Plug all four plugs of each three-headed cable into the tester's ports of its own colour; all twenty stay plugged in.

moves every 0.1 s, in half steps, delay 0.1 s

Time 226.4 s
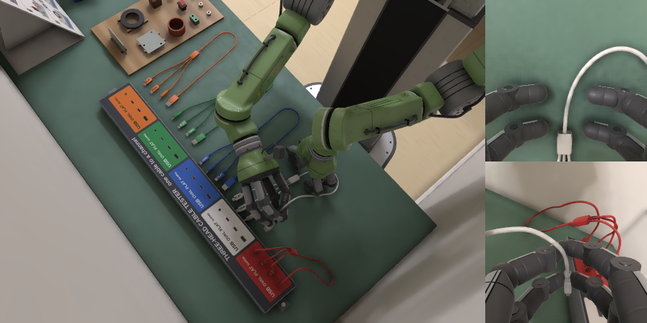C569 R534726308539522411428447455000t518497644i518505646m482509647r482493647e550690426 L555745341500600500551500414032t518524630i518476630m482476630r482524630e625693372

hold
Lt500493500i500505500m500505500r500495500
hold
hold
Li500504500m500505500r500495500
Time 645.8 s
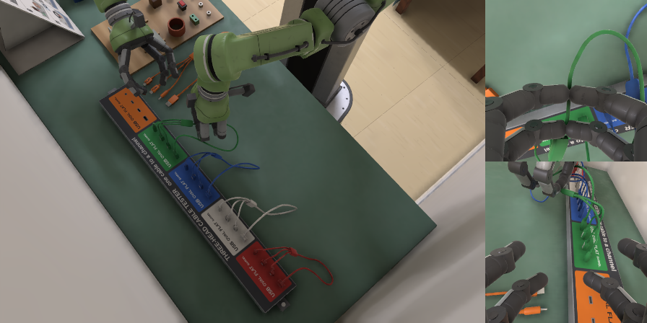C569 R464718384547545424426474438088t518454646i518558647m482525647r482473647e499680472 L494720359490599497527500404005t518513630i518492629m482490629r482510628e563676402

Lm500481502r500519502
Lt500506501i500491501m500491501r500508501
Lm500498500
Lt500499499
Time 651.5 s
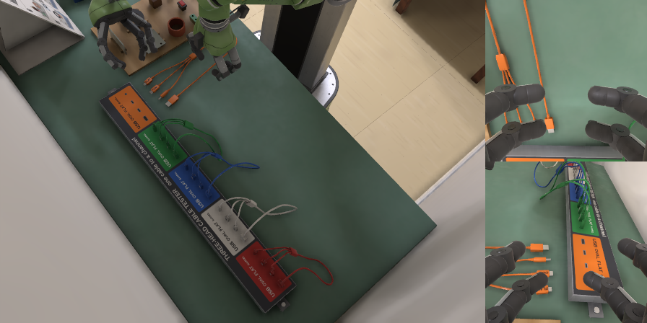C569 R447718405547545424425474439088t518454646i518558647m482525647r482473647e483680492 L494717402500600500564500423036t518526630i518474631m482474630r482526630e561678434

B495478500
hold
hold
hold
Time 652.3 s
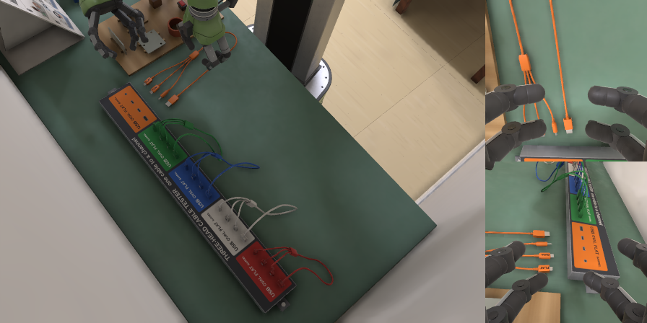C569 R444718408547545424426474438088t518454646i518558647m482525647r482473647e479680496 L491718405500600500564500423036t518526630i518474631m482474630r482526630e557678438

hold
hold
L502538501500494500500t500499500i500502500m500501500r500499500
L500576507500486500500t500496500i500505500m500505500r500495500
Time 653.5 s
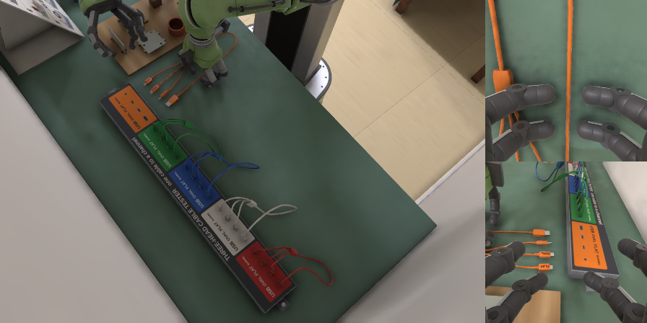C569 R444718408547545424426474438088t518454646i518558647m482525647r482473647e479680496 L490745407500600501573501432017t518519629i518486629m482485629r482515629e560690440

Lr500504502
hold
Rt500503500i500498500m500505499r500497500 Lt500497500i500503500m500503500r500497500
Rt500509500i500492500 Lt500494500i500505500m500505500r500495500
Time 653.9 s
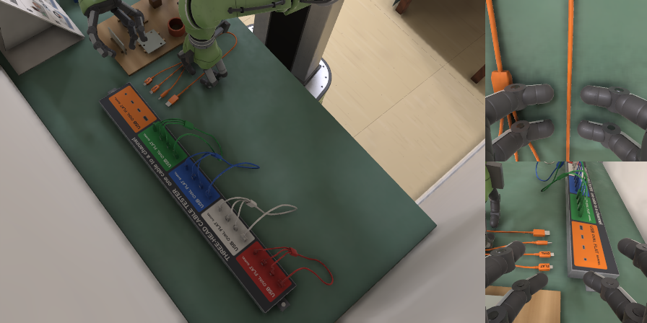C569 R444718408547545424426474438087t518454646i518557647m482526647r482472647e479680496 L490745407500600500573501432021t518519631i518482631m482482631r482519631e560690440

Rt500512500i500489500 Lt500494500m500505500
Rt500512500i500489500m500502500 Li500505500m500505500r500495500
Rt500505500i500488500 Lt500497500i500505500m500505500r500495500
Rt500505500i500488500 Lt500497500i500505500m500505500r500495500
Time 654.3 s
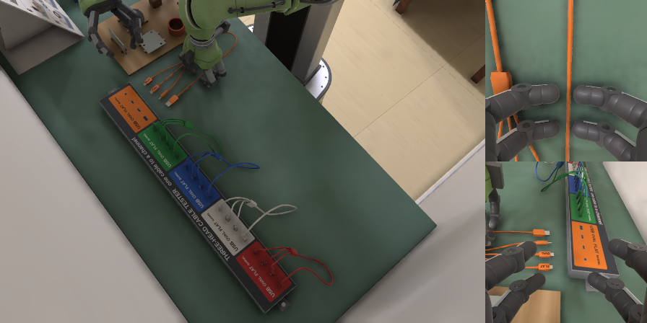C569 R444718408547545424426474438062t518467647i518545647m482530647r482470647e479680496 L490745407500600500573501432009t518513631i518488631m482488631r482512631e560690440

Ri500488500 Lt500497500i500505500m500505500r500495500
Ri500488500 Lt500496500i500505500m500505500r500495500
Rt500509498i500488498m500486497r500514496 Lt500496500i500505500m500505500r500495500
Rt500501500i500498500m500499500r500500499 Lt500496500i500505500m500505500r500495500
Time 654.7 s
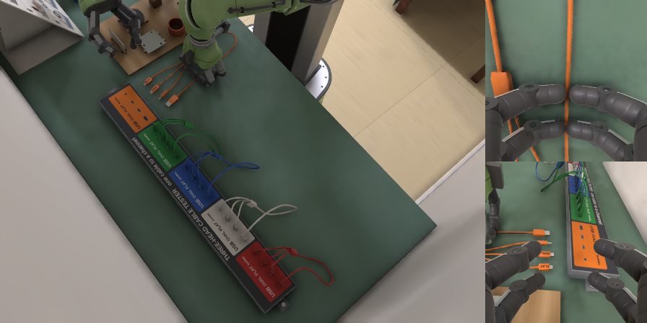C569 R444718408547545424426474438044t518471646i518531647m482528646r482472646e479680496 L490745407500600500573501432000t518508631i518493631m482493631r482507631e560690440

Rt500502499i500495499m500497499r500503499 Lt500496500i500505500m500506500r500495500
Rt500496501i500501501m500507501r500493502 Lt500495499i500506499r500494499
Rr500496501 Lt500494499m500502498r500498498
Lt500495497i500507496m500508495r500492495
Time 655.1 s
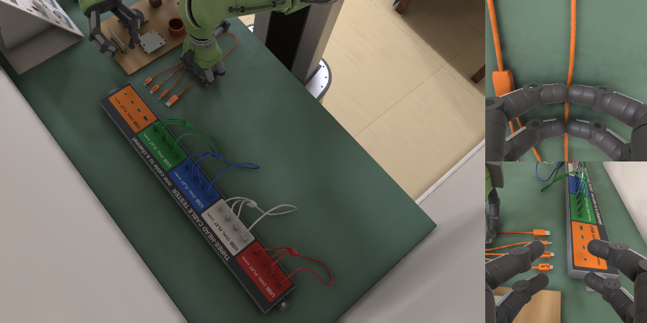C569 R444718408547545424426474438042t518471646i518529647m482528646r482472646e479680496 L490745407499600500573501432000t518507633i518495633m482494633r482507633e560690440

Lt500490493i500515490m500515490r500485490
Lt500486489i500521484m500522484r500478484
R507498498500498500500 L503498500t500485488i500522482m500523482r500477482
R541498478496488502500 L507472498499498502500r500477483
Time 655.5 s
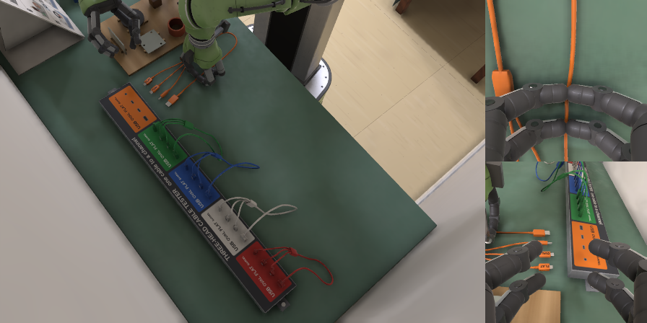C569 R444718408547545424426474438043t518471647i518530647m482530646r482470646e479680496 L490745407500600500573501432000t518507632i518495632m482494632r482507632e560690440

R575496456491478506500 L516444492499496504500
R596496444488472506500 L537430480501488513500i500522483
R600494442488472506500 L558432465502480521500
R600496442486470505500 L572436456503476527500
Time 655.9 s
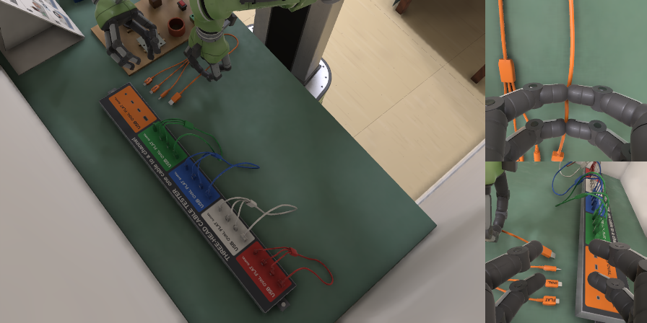C569 R461718398559542431439467428043t518471647i518530647m482530646r482470646e481680493 L496732403491600500578507438000t518507632i518495632m482494632r482507632e566689442

R598494440486470505500 L574436453503474530500
R597496442489472505500 L574438453503474530500
R589496446489474505500 L569442456502476528500
R556498467493482502500 L543464475500484517500
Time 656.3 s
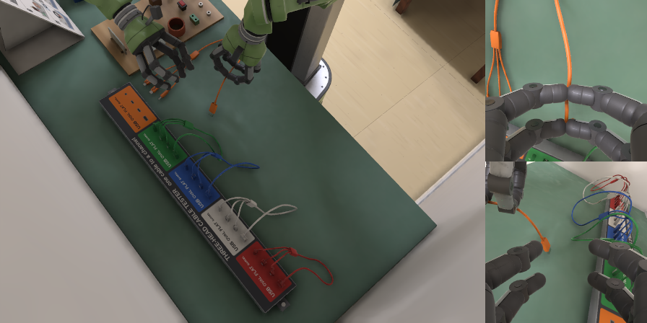C569 R481717386570539441455459420043t518471647i518530647m482530646r482470646e482680485 L511720394470595499584526453000t518507632i518495632m482494632r482507632e576689448

R522498487 L517486490
hold
hold
hold
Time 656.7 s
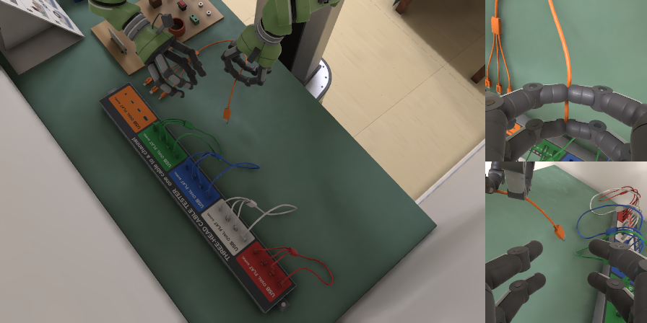C569 R484717384572539443458458419043t518471647i518530647m482530646r482470646e481680484 L513718392467595497585528455000t518507632i518495632m482494632r482507632e577689449

hold
R500498503
hold
hold
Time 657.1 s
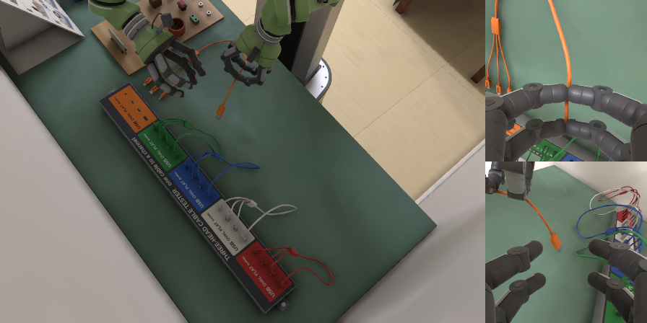C569 R484717385572539442458458419043t518471647i518530647m482530646r482470646e481680484 L513718392468595497585528455000t518507632i518495632m482494632r482507632e577689449

L499500502
hold
hold
hold
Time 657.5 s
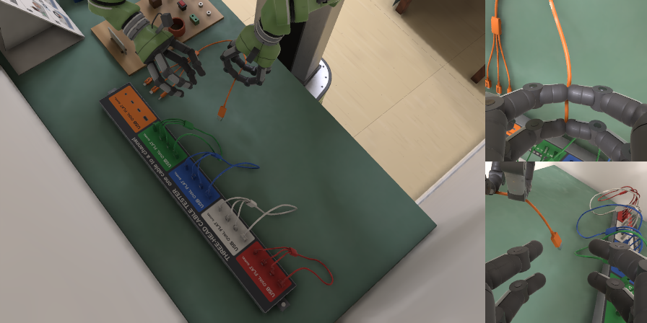C569 R484717385572539442458458419043t518471647i518530647m482530646r482470646e481680484 L512718392468595497585528455000t518507632i518495632m482494632r482507632e577689449

hold
hold
R504500501497500500500
R528510496488502503500
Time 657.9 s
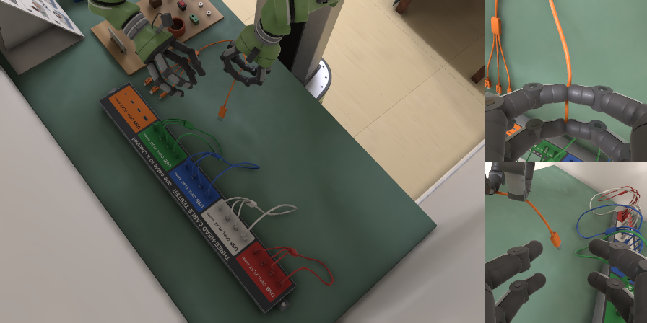C569 R484717384572538442458458420043t518471647i518530647m482530646r482470646e482680484 L512718392468595497585528455000t518507632i518495632m482494632r482507632e577689449

R553524489478504503500
R568532485472506504500
R566530484472506504500
R560526482475506504500
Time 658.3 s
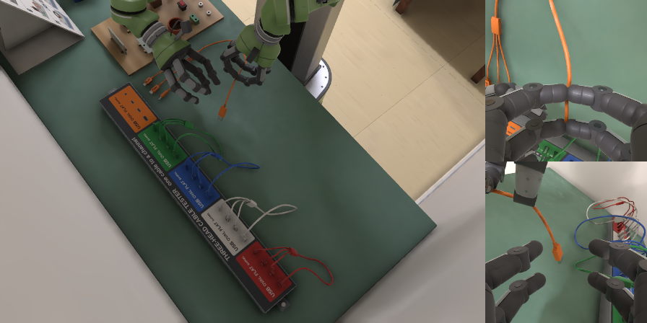C569 R496722381569530434457444429043t518471647i518530647m482530646r482470646e488685489 L512718392468595497585528455000t518507632i518495632m482494632r482507632e577689449

R551524481479504502500
R541518478484504501500
R531512478490502500500
R517504487
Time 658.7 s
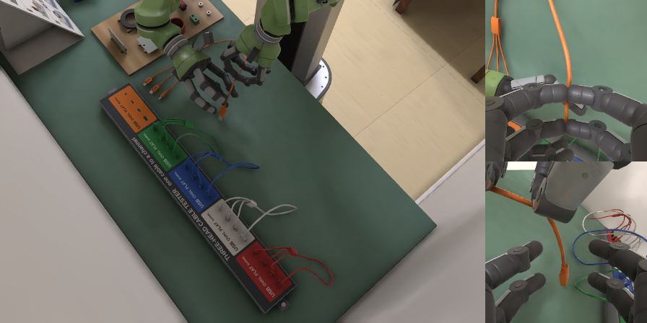C569 R505726377567523430456436437043t518471647i518530647m482530646r482470646e490688489 L512718392468595497585528455000t518507632i518495632m482494632r482507632e577689449

R507500498
hold
hold
hold
R500502500
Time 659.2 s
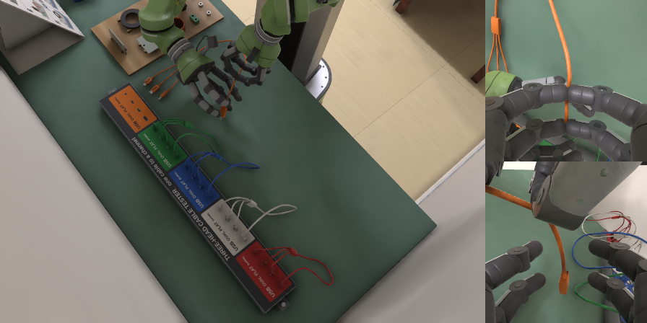C569 R506727376567522429456435438043t518471647i518530647m482530646r482470646e490688488 L512718392468595497585528455000t518507632i518495632m482494632r482507632e577689449

R500504500
hold
R502500501
hold
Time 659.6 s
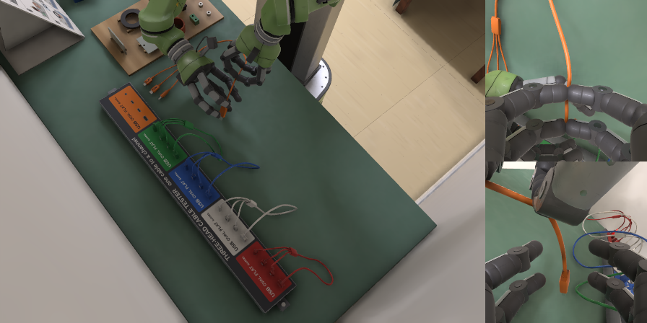C569 R506727376567522429456435438043t518471647i518530647m482530646r482470646e490688488 L512718392468595497585528455000t518507632i518495632m482494632r482507632e577689449

hold
Rt500509500i500492500m500491500r500508500
Rt500518500i500484500m500486502r500514502
Ri500484500m500486501r500514501
Ri500488500m500485500r500516500
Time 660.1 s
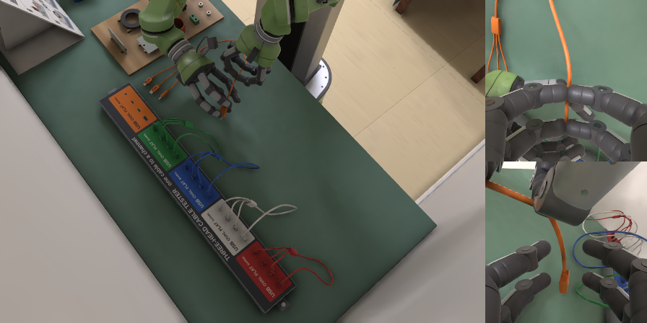C569 R506727376567522429456435438017t518485647i518518647m482519648r482481648e490688488 L512718392468595497585528455000t518507632i518495632m482494632r482507632e577689449

Rm500489499
hold
Rm500496499r500504499
Rm500493498r500506498
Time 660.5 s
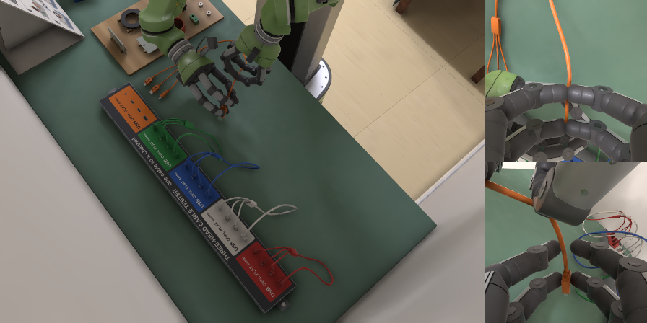C569 R506727376567522429456435438008t518488647i518512647m482511648r482489648e490688488 L512718392468595497585528455000t518507632i518495632m482494632r482507632e577689449

Rm500491497r500508497
Rm500489496r500510496
Rm500487495r500511495
Rm500486494r500513493
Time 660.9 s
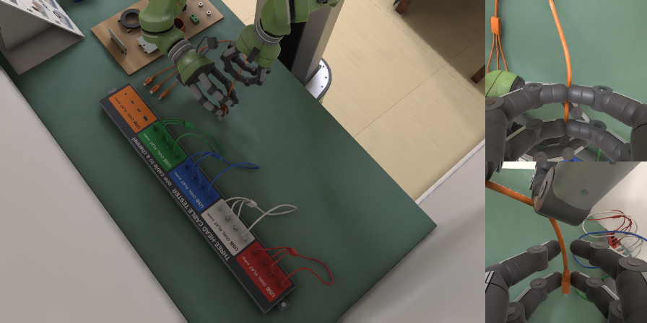C569 R506727376567522429456435438008t518488647i518512647m482510647r482490647e490688488 L512718392468595497585528455000t518507632i518495632m482494632r482507632e577689449

Rt500503500i500496500m500498499r500502499 Lm500523483
Rt500505500i500494499 Lt500492492i500513489m500514489r500486489
Rt500505500i500494500r500501500 Lt500506497i500496496m500497496r500503496
Rt500505500i500495500 Lt500516498i500483498m500484498r500515498
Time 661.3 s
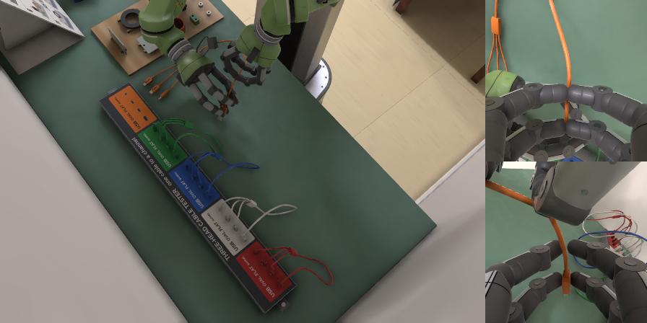C569 R506727376567522429456435438000t518493647i518507647m482510648r482489647e490688488 L512718392468595497585528455000t518508631i518495631m482493631r482507631e577689449

Rt500510495i500485492m500481491r500518492 Lt500517500i500480500m500482499r500518499
Rt500524484i500465474m500461474r500538474 Lr500516501
Rt500519487i500471480m500467480r500533480 Lt500504501i500493501m500493501r500507501
Rt500512493i500481489m500477488r500524488 Lt500501500
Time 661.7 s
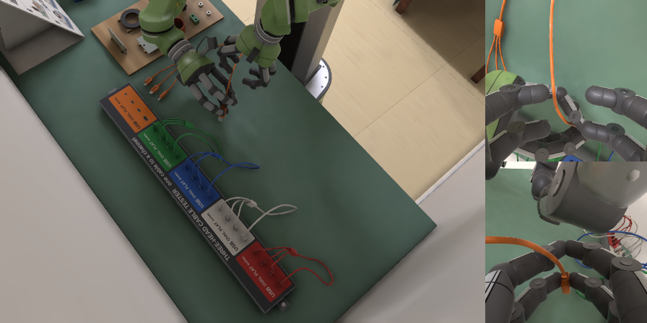C569 R506727376567522429456435438000t518495645i518504645m482508646r482490647e490688488 L512718392468595497585528455032t518524631i518476631m482476630r482524630e577689449

Rt500504497i500492495m500487494r500514494
Rt500498500i500500499m500495498r500506498
Ri500501500 L500492503
L499456504
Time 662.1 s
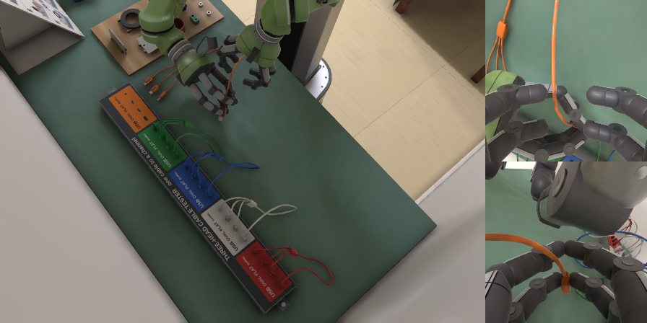C569 R506727376567522429456435438000t518492645i518506645m482509647r482489647e490688488 L512718392468595497585528455032t518524631i518476631m482476631r482524631e577689449

R496498505r500507497 L495424514500502497500
R479498519504502498500t500517490i500476485m500471483r500530482 L479430542500508490500
R461498533509504494500t500532477i500458463m500453460r500548460 L462462572499516482500
R451498543511506491500t500535471i500455454m500448450r500552450 L452488589499520477500
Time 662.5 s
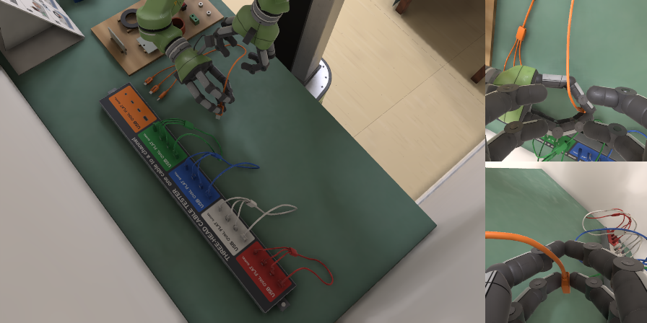C569 R502727379567523429454438436000t518494644i518504644m482508646r482491646e490688490 L509706400474597498584522451032t518524631i518476631m482476631r482524631e574683446

R448496544510504493500t500529478i500461465m500453460r500548460 L452502593499520477500
R448498544509504494500t500522484i500468474m500459470r500542469 L451520591499518477500
R448498544506502495500t500516489i500475482m500466478r500535478 L453536582500516480500
R450498545505502496500t500510493i500483489m500474485r500527485 L459560566501514486500
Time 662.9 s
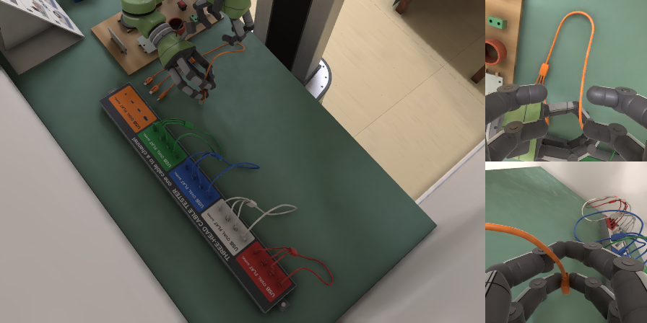C569 R491727388566525429449444434000t518495643i518504643m482507646r482490646e489688494 L499709418490600500580507440032t518524631i518476631m482476631r482524631e569680445

R453498540t500503497i500493496m500482492r500519491 L464580553501512488500
R473500527t500496501i500503501m500492497r500509497 L468590544501510488500
R490498510t500495502i500506503m500495499r500506498 L469584539500510490500
Rm500494498 L482554524
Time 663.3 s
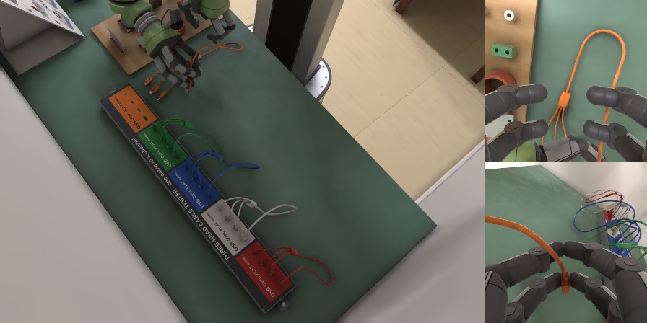C569 R484727393565525429449446434000t518490644i518506644m482509647r482489647e488688496 L491727427500600500575500434032t518524631i518476631m482476631r482524631e563686445

Rt500506497i500492496m500483492r500518492 L495520511
Rt500525485i500466476m500460472r500540472 L502502501
Rt500537470i500453452m500447447r500553447
Rt500534473i500457456m500448447r500553447
